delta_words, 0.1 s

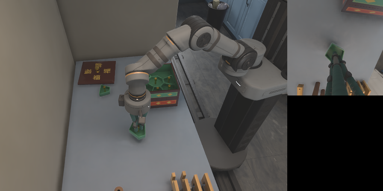R -24 777 550, 0 100 0, 59 1 81, 12. Base. Camera 856, 0 73 69, 100 0 0

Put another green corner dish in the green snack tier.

R right 1 up 28 away 3 ccw 8 close 3 B500500500
